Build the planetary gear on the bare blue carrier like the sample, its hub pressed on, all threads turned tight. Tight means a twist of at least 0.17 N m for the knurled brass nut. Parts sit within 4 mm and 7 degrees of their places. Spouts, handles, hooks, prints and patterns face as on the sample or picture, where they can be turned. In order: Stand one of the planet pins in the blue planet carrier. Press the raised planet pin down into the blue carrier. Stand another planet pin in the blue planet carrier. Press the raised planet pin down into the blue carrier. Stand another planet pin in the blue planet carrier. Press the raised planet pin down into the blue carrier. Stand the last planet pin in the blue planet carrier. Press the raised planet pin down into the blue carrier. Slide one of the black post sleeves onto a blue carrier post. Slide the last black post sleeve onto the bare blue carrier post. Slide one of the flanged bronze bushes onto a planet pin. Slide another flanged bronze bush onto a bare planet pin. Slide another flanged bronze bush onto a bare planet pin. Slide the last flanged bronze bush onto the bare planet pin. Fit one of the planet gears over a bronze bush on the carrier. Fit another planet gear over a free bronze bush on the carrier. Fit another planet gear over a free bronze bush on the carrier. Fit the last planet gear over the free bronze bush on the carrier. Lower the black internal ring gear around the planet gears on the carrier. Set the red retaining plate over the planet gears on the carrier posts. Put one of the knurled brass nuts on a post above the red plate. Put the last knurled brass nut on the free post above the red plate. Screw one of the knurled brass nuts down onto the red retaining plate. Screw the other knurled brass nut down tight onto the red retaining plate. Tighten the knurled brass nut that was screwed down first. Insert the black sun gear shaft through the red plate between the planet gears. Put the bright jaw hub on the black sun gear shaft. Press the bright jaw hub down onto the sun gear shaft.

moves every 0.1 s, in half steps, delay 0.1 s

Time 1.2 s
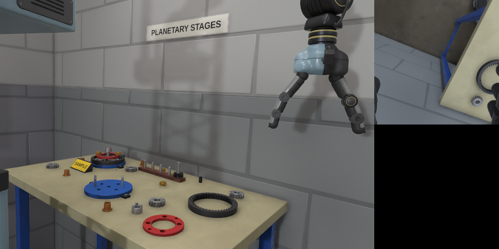C507 R575516410500600500405500533152t500408676i530590678m500590678r470590678e503359387

hold
B495500500
B482500500
B466500500
B454500500
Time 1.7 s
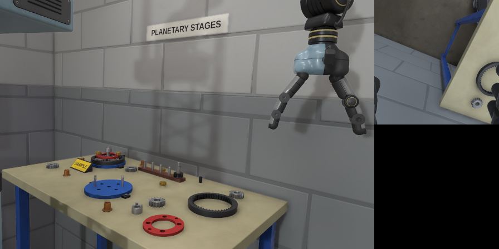C507 R573517405499600499405500533152t500408676i530590678m500590678r470590678e501359381

B449500500
B450500500
B458500500
B473500500
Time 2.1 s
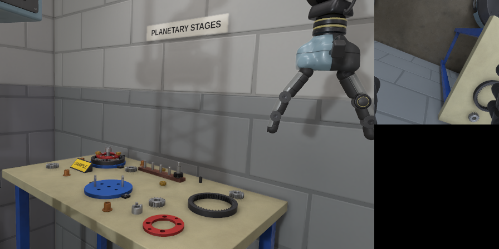C507 R566516386499600500405500533152t500408676i530590678m500590678r470590678e495359365

hold
hold
hold
hold
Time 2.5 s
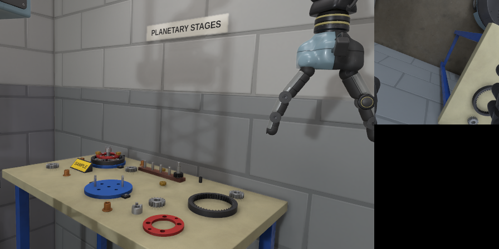C507 R565517383499600500405500533152t500408676i530590678m500590678r470590678e493359359

hold
hold
hold
hold
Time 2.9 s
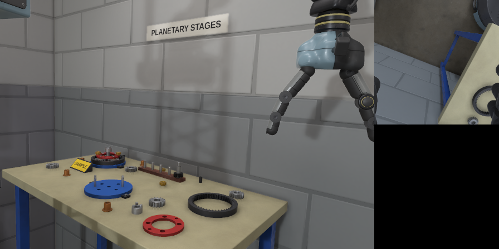C507 R565516382499600500405500533152t500408676i530590678m500590678r470590678e493359359

hold
hold
hold
R499498501
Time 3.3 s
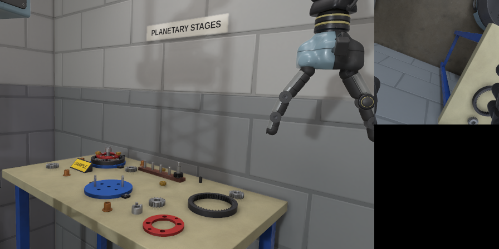C507 R565516382499600500405500533152t500408676i530590678m500590678r470590678e493359359

Re496502498
Re493506498
R500500500e493508498
Re492506500
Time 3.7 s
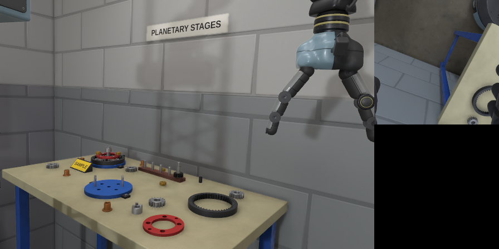C507 R565516382499600500405499533152t500408676i530590678m500590678r470590678e492360359

Re490508498
Re489510497
Re487510498
Re487512498
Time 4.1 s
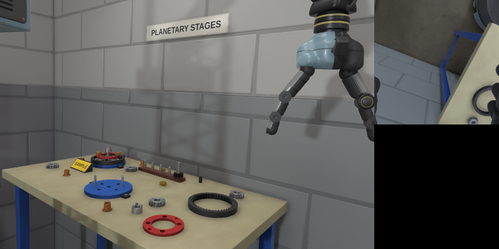C507 R565516382500600500406500533152t500408676i530590678m500590678r470590678e491361358

R500498500e485512498
Re483514496
Re483516496
Re482518498
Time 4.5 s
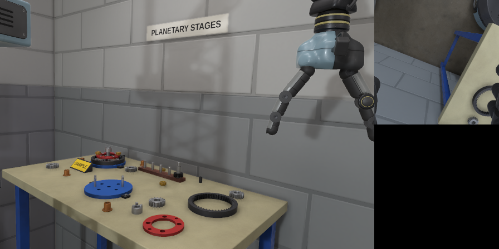C507 R565516382500600500405500533152t500408676i530590678m500590678r470590678e487365358

Re482518498
Re482520498
Re480520496
R499500499e480522496
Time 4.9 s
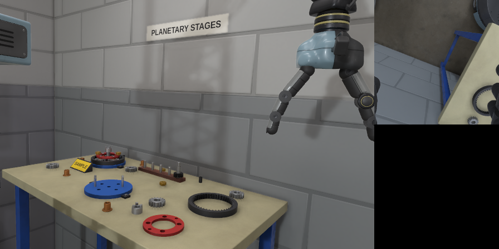C507 R565516382500600500405500533152t500408676i530590678m500590678r470590678e483369357

Re480522496
Re480522499
Re480524499
Re480524499
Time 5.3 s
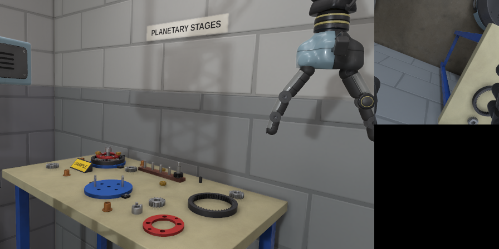C507 R565516382500600500405500533152t500408676i530590678m500590678r470590678e478373357

Re482524498
Re483524499
Re483524499
Re483526499
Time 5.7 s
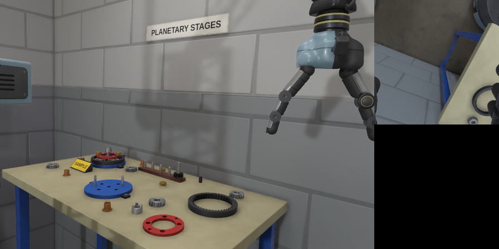C507 R565516382500600500405500533152t500408676i530590678m500590678r470590678e475377357

Re483526499
Re483526499
Re483526499
Re483528499
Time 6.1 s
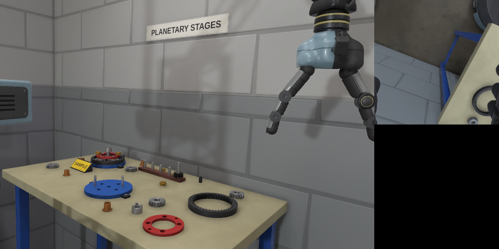C507 R565516382500600500405500533152t500408676i530590678m500590678r470590678e471384356

R499500499e483528499
Re484528501
Re484528501
Re484530501
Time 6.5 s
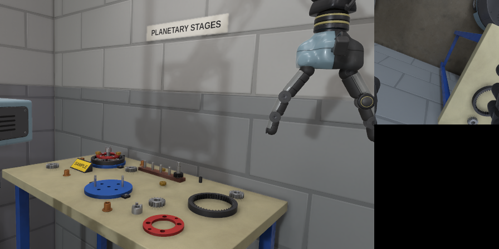C507 R565516382500600500405500533152t500408676i530590678m500590678r470590678e467390356

R500502500e487528501
Re490522501
Re493518501
Re493516501
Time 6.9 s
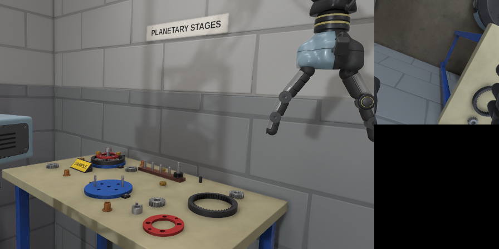C507 R565516382499600500405499533152t500408676i530590678m500590678r470590678e465394357

Re493514501
hold
Re497510500
hold
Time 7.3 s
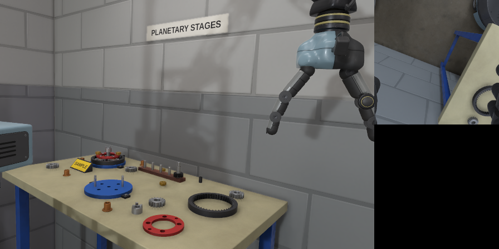C507 R565516382500600500405499533152t500408676i530590678m500590678r470590678e463397357

hold
hold
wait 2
Ri500503499r500503499
Ri500513494r500513494
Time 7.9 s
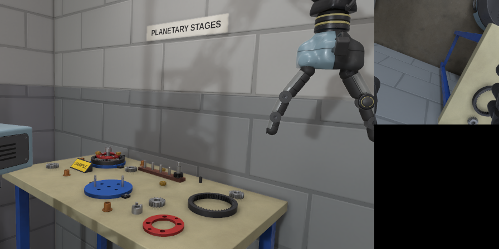C507 R565516382499600500405499533152t500408676i530591678m500590678r470591678e463397357

Ri500520490r500520490
Ri500528483r500528483
Ri500521485r500521485
Ri500511491r500511491
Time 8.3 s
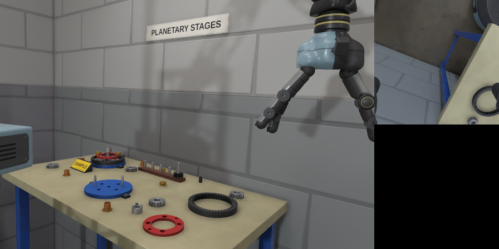C507 R565516382499600500405499533152t500407676i530619662m500590678r470619662e463397357

Ri500505496r500505496
hold
Ri500507494r500507494
R497496506t500504500m500496500
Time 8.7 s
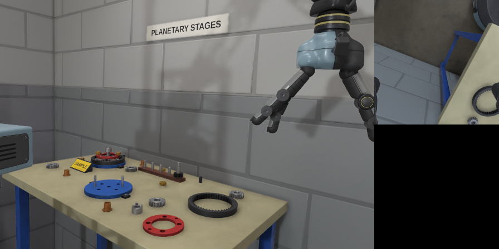C507 R565516382499600500405499533152t500407676i530622660m500590678r470622660e463397357

R492490512500498500500t500507500m500493500
R482488530500496500500t500510500m500491500
R468492554500492500500t500510499m500490499
R457500577499488501500t500510499m500490499
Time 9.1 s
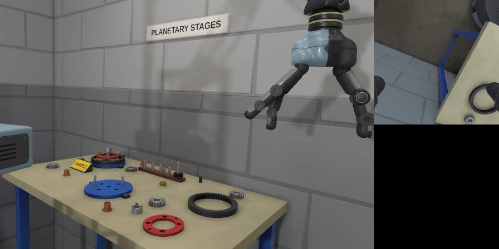C507 R561514389499600500404499530138t500418676i530625657m500579678r470625657e461395359

R449508590499486501500t500508500m500490500
R448514597500486503500t500507500m500490500
R443518598501486501500t500506500m500489500
R445520600501486501500t500507500m500489500
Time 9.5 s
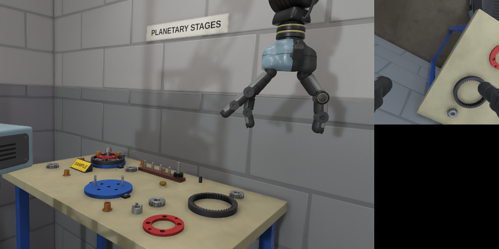C507 R550517408498600500402499520116t500427676i530625657m500566678r470625657e458393366

R445522597501486501500t500507500m500489500
R446524595501486501500t500508499m500489500
R446524595500486503500t500508500m500488500
R445526597500484503500t500509500m500488500
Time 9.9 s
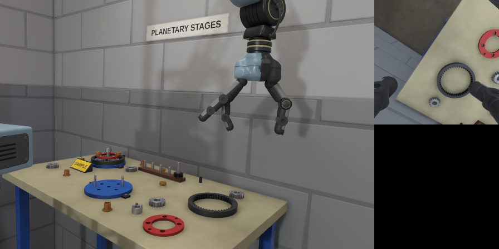C507 R539522429497600499400497510094t500435676i530625657m500553678r470625657e458393374

R448526597501486501500t500509500m500495500
R446526595501486501500t500509500m500495500
R445526597501486501500t500509500
R445528597501486501500t500509500m500497500
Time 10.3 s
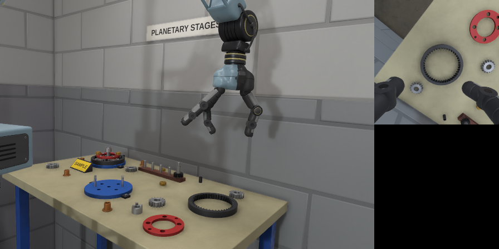C507 R527528449496600499400496499078t500445676i530625657m500545678r470625657e459395383

R446530595500486503500t500510500
R448530594500486503500t500503499i500499501m500492499r500499501
R448530597501486501500t500512498i500496503m500478495r500496503
R446530595501486501500t500502500i500500499m500501500r500500499
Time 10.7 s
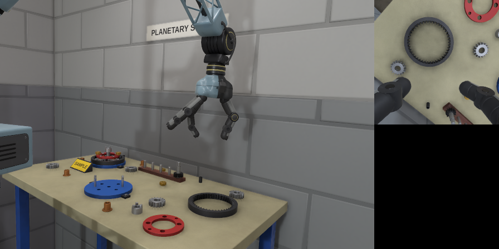C507 R516534469495600498401495489060t500453675i530623658m500536677r470623658e462399394

R446530595501486501500t500501500i500501498r500501498
R448532594501486501500t500498501
R448532594501486501500i500502499r500502499
R448532594501486501500i500500501r500500501
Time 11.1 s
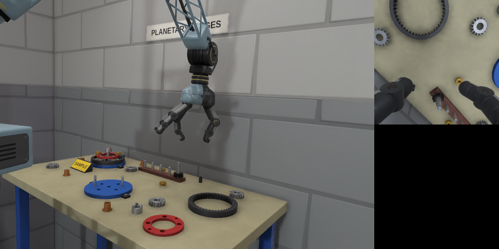C507 R505541490494600498403494478065t500454676i530625656m500543678r470625656e464406407

R448534594501486501500i500500501r500500501
R449536590500486500500
R454534583500488500500
R460530569501490501500
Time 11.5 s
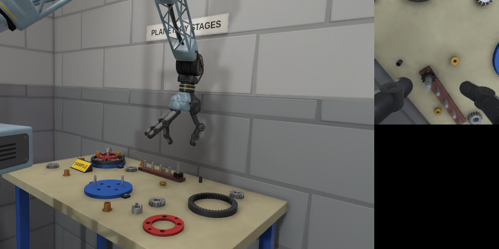C507 R494548509493600497405493469066t500454676i530624658m500543678r470624658e465414421

R468526554501492501500
R479520536503494500500i500502498r500502498
R488516522501496499500
R495510510
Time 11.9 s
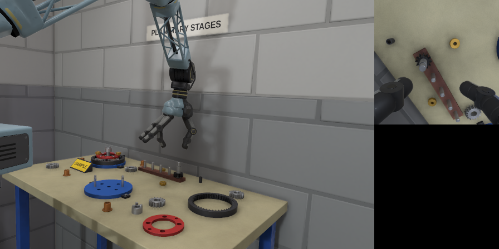C507 R489553517493600497407492465066t500454676i530623659m500543678r470623659e465419427

hold
hold
hold
hold
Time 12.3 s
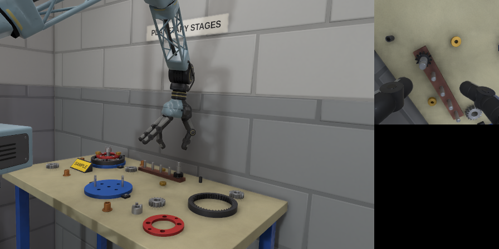C507 R489554518493600497407493464066t500454676i530623659m500543678r470623659e465420428

Ri500502498r500502498
R500494500t500504500m500496500
R499488501t500507500m500493500
R495486507500502500500t500510500m500490500
R494490514500504500500t500512500m500489500
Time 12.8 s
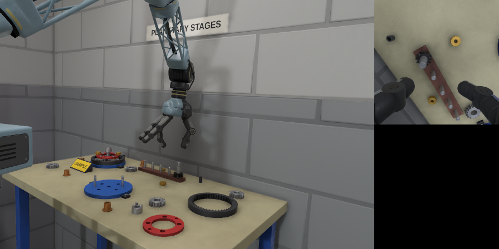C507 R489552518493600497407493465055t500460676i530622659m500537678r470622659e464419428

R494514520500504500500t500512500m500488500
R492542521501506501500t500512500m500488500
R492556521501506501500t500504499i500502498m500495499r500502498
R494554517500504500500t500513496i500499500m500482494r500499500
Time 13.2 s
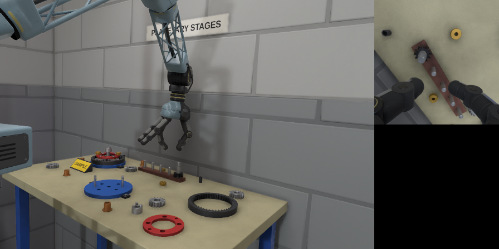C507 R487558522492600497405492469029t500472676i530622660m500524678r470622660e465424432

R492548512500504500500t500502500i500503497m500499500r500503497
R495542510t500503500i500504497m500498500r500504497
R498534507t500512497i500502498m500485495r500502498
R498526504501502499500t500500501i500504496m500502502r500504496
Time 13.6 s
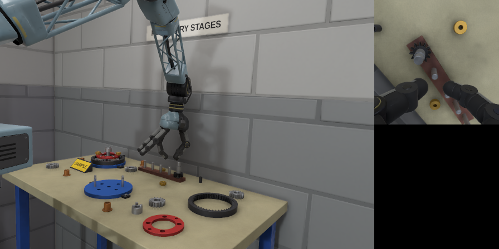C507 R486568525492600497405492470015t500478675i530622660m500516675r470622660e467429437

R499518501t500506498i500500499m500492498r500500499
R500510500t500494502i500503497m500511504r500503497
hold
R500500500t500495502
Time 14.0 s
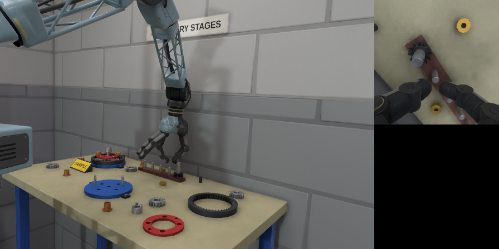C507 R486570525493600498405492471017t500478675i530624657m500518677r470624657e467430437

hold
hold
R500516500
R499532501
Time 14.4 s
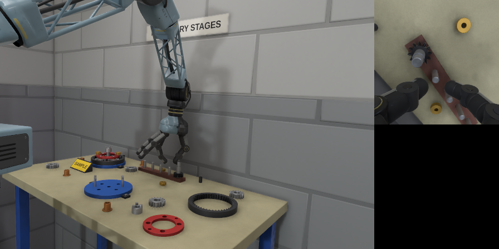C507 R486570525493600498405492471022t500476676i530624657m500522678r470624657e467430437

R499536501
R500528500t500502500m500498500
R499518499t500505500m500495500
R500510500t500505500
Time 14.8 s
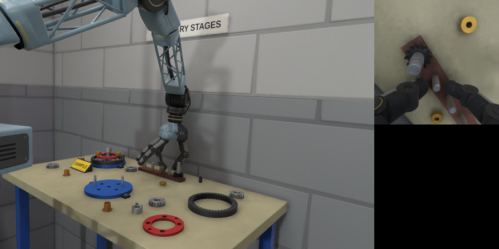C507 R486577525493600498405492471021t500477676i530624657m500521678r470624657e468434440

Rt500505500m500495500
Rt500505500m500495500
R500500500t500505500m500495500
Rt500505500m500495500
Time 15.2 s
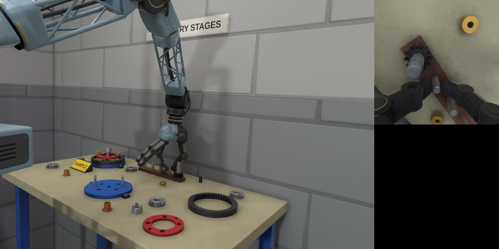C507 R486578525493600498405492471009t500483676i530624657m500515678r470624657e468435440

Rt500502499i500500501m500496498r500500501
Rt500505498i500496503m500491496r500496503
Rt500508496i500493506m500486493r500493506
Ri500493506m500487494r500493506
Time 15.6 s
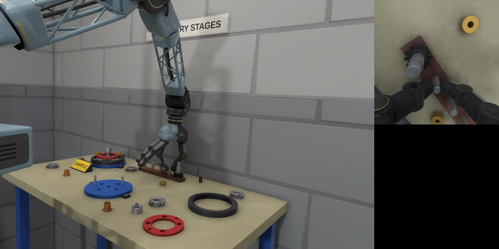C507 R486578525493600498405492471007t500484676i530621660m500514678r470621660e468435440

Rt500509496i500492506m500486494r500492506
R500494500i500492506r500492506
R500490500i500492505r500492505
R500486500i500492505r500492505
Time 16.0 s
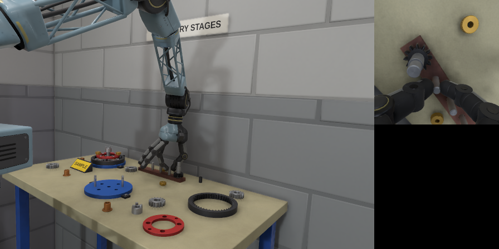C507 R486577525493600498405492471006t500484676i530612667m500514678r470612667e468434440

R499482499i500492505r500492505
R499470499499500501500i500492505r500492505
R493458493i500492505r500492505
R469454472500502500500i500491504r500491504
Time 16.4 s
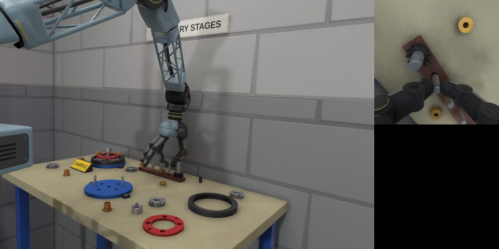C507 R486571525492600497405492471006t500484676i530602673m500514678r470602673e467431438

R440454446500506500500
R422464430500508500500i500495502r500495502
R417476424500508500500
R416490423500510500500
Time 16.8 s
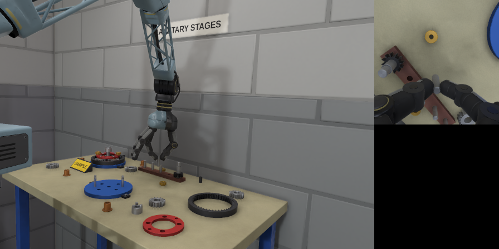C507 R471564512493600499403493476006t500484676i530595676m500514678r470595676e459415430

R414494424500510500500
R414496424499508501500
R414500424499508501500
R416504423499508501500
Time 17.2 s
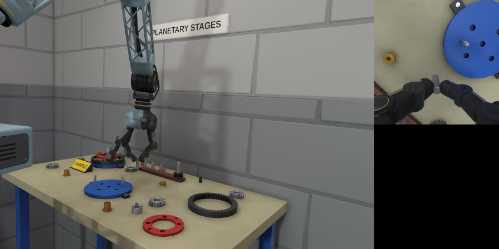C507 R453563496494600500402494483006t500484676i530594676m500514678r470594676e449403424

R416506423500508500500
R415510426500508500500
R420516427499508501500
R433532442499508501500
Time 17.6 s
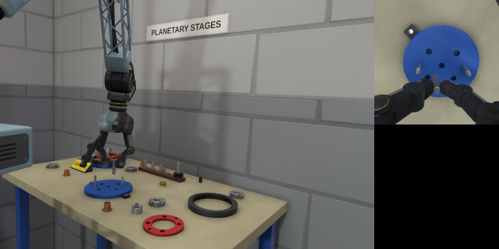C507 R436566480494600500401494489006t500484676i530594676m500514678r470594676e438396421

R452544457
R474544478499502501500
R492534491
R501518499
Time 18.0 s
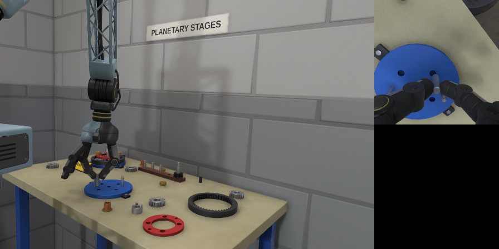C507 R429574474494600500401494491006t500484676i530594676m500514678r470594676e436398427

R501506501
hold
hold
R503498500t500511496i500502499m500482493r500502499
R506498500497500500500t500520491i500505498m500470485r500505498
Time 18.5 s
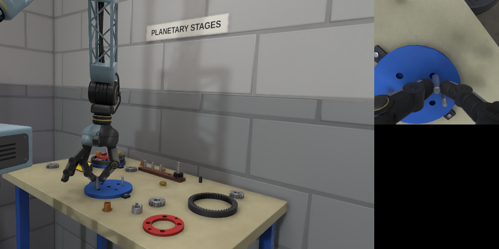C507 R429575474494600500401494491006t500484676i530594676m500514678r470594676e436399428

R506500500t500527485i500504498m500459475r500504498
Rt500527485i500501500r500501500
R501504499i500498501r500498501
R499508499t500526486i500497501r500497501
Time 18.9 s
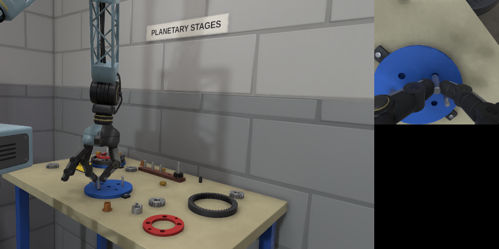C507 R430575474494600499401494491004t500486675i530598675m500513678r470598675e437400428

R500510500i500497501m500459474r500497501
R500510500
hold
hold
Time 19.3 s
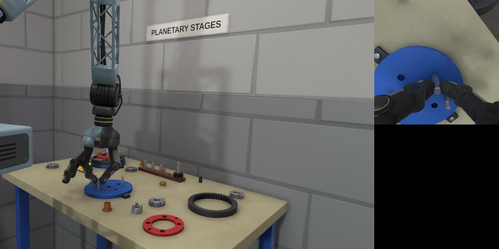C507 R430577474494600499401494491004t500486675i530595676m500513677r470595676e437401430

hold
R500502500t500514494m500477489
Rt500501500m500499500
R500500500t500499500m500501500
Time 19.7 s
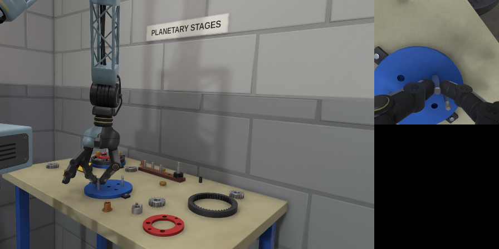C507 R430577474494600499401494491005t500486675i530595676m500514678r470595676e437400430

R500496500
R500486500t500499499
R499476499t500499499m500499499
R500470497t500498499m500500499
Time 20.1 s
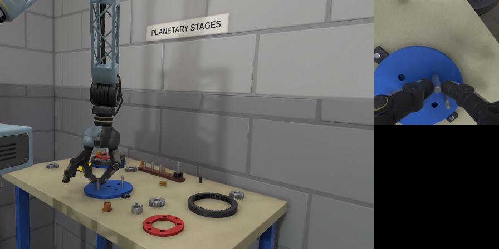C507 R430575474494600499401494491009t500484675i530595676m500516678r470595676e437399427

R501472499t500498500
R501482499t500498501i500514493m500502500r500514493
R500494500t500498501i500517491r500517491
Ri500520488m500502501r500520488
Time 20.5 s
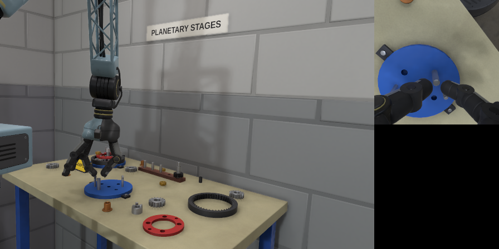C507 R430570474494600499401494491012t500482675i530602673m500516677r470602673e436396424

Ri500516489r500516489
Rt500500501i500514489m500499501r500514489
Rt500503501i500508493m500495500r500508493
R500502500t500504501m500494500
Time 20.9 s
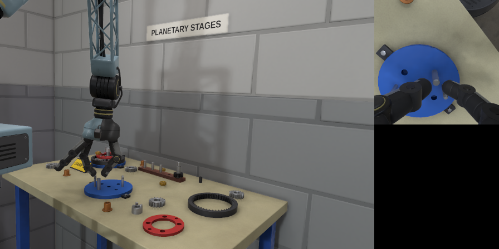C507 R430570474494600499401494491013t500481676i530622659m500517679r470622659e436396424

Rt500505500m500494500
R500502500t500506500m500494500
R500502500t500506500m500494500
Rt500505500
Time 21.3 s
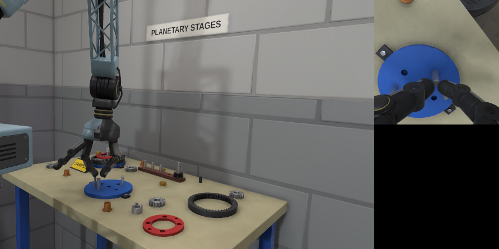C507 R430570474494600499401494491000t500486676i530624657m500510679r470624657e436397424

R500502500t500503499i500499501m500495498r500499501
R500504500503500500500t500504498i500495504m500493497r500495504
R500510500i500495505m500494497r500495505
R500514500500500500500i500494505m500494497r500494505
